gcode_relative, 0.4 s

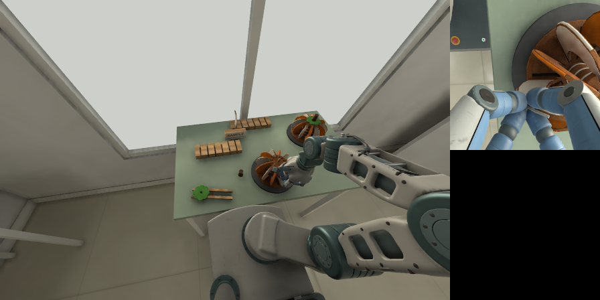R 248 -173 121, 9 0 -100, 69 -72 6, 5, tips 0 -10 157, 15 0 157, 0 14 157, -11 0 157. Base. Camera 13 149 725, 59 -11 -80, -18 -98 0

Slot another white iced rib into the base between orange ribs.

G91 G1 X6.6 Y0.0 Z-5.8 A-0.1 B-0.5 C0.8 S0.0
